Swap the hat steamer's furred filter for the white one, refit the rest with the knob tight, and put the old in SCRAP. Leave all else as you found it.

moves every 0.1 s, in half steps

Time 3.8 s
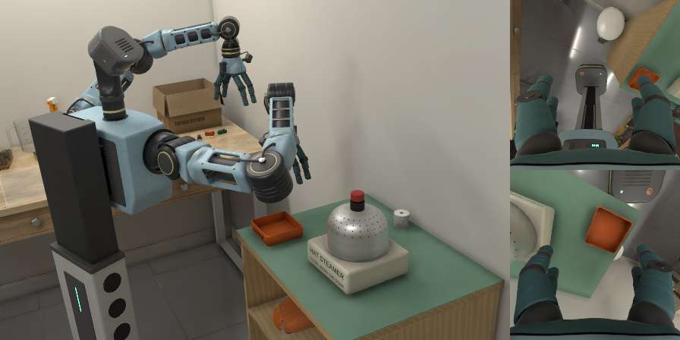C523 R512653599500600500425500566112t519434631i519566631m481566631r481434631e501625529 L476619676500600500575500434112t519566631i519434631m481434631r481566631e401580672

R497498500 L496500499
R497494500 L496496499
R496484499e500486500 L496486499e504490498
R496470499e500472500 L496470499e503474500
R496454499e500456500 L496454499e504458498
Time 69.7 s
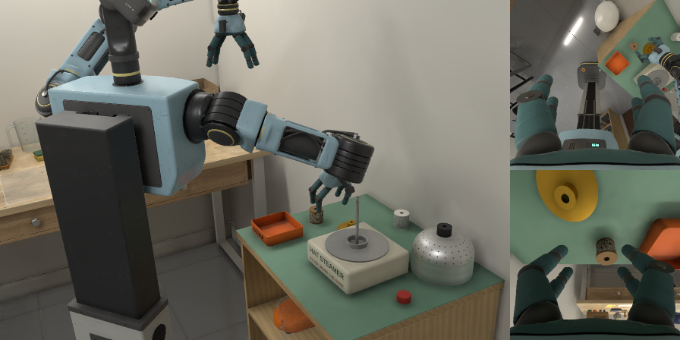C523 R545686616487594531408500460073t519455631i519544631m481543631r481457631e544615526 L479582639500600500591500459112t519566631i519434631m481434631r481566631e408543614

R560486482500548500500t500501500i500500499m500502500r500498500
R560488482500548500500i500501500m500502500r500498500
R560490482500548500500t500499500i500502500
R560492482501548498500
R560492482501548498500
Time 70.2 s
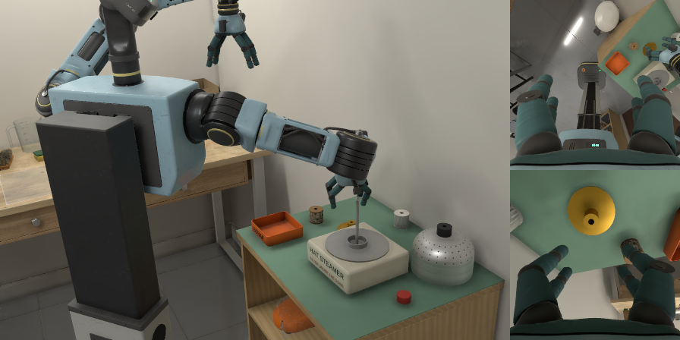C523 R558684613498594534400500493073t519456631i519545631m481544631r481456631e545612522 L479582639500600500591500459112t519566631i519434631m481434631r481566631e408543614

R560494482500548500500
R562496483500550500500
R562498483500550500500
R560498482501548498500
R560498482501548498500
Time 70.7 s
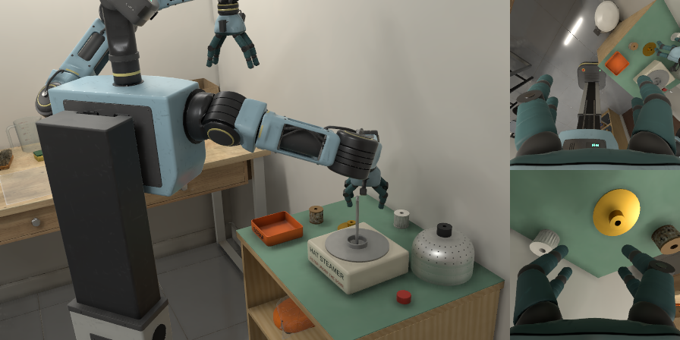C523 R572684610509594533404500527073t519456631i519545631m481544631r481456631e546611521 L479582639500600500591500459112t519566631i519434631m481434631r481566631e408543614

R560500482501548498500
R560502482500548500500
R559504484500548500500
R559506484500548500500
R558512485500548497500
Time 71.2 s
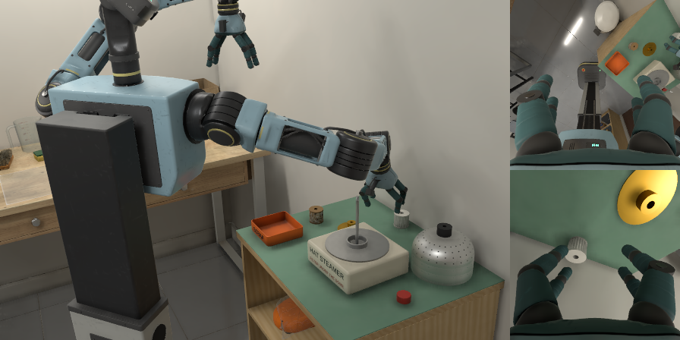C523 R585685606519594528418499558073t519456631i519545631m481544631r481456631e545612522 L479582639500600500591500459112t519566631i519434631m481434631r481566631e408543614

R552514486500544497500
R538518488500536497500
R523516492500528500500
R512512494
R502504497
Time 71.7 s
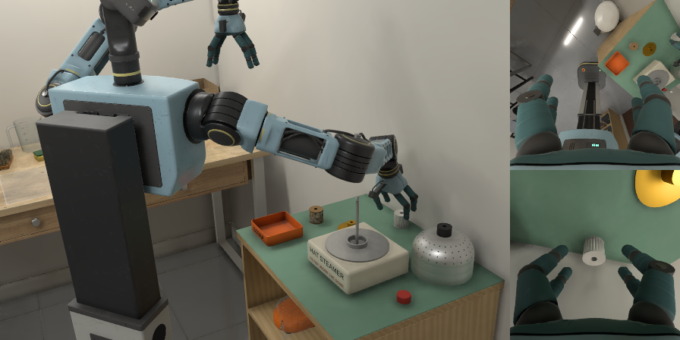C523 R592688605525594523432500574073t519456631i519545631m481544631r481456631e545615526 L479582639500600500591500459112t519566631i519434631m481434631r481566631e408543614

hold
hold
R502518501t500502500i500498500m500498500r500502500
R506540505500500497500t500512500i500488500m500488500r500511500
R506554505
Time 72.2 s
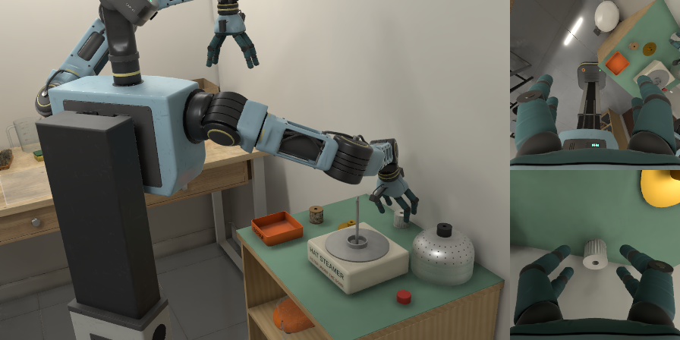C523 R593692605526594523433500574061t519462631i519539631m481539631r481461631e544616527 L479582639500600500591500459112t519566631i519434631m481434631r481566631e408543614

R504554505t500512500i500488500m500488500r500511500
R500542503t500512500i500488500m500488500r500512500
R497526500t500511500i500488500m500489500r500512500
R497512498t500504499i500494499m500494499r500506499
Rt500509497i500484495m500483495r500516495
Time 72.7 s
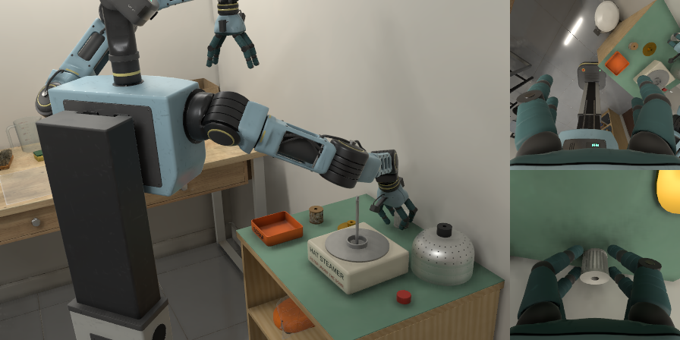C523 R593699606526594523433501574031t519476631i519524631m481527631r481472631e542620531 L479582639500600500591500459112t519566631i519434631m481434631r481566631e408543614

Rt500516494i500475490m500472489r500528489
Rt500520492i500471486m500465484r500535485
Rt500512495i500481491m500467486r500533486
Rt500487505i500518507m500496500r500505500
R497490498500498500500m500495501r500506501
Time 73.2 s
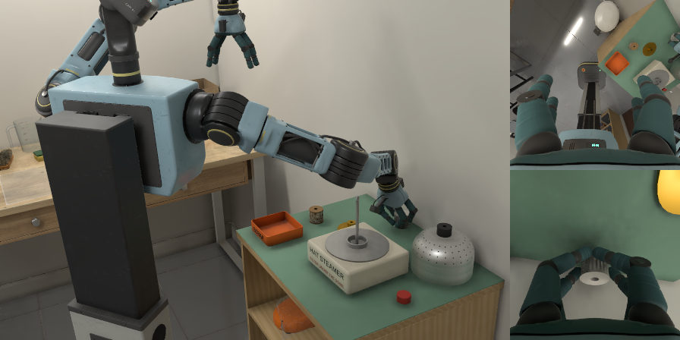C523 R593699606526594523433501574007t519485628i519509626m481527631r481472631e542620531 L479582639500600500591500459112t519566631i519434631m481434631r481566631e408544614

R497476498500494500500r500507500
R495452496500486500500m500492499r500509499
R495426494500474500500i500503501r500510498
R489408487500464500500i500501501m500490498r500511498
R484398478500456500500m500489498r500512498
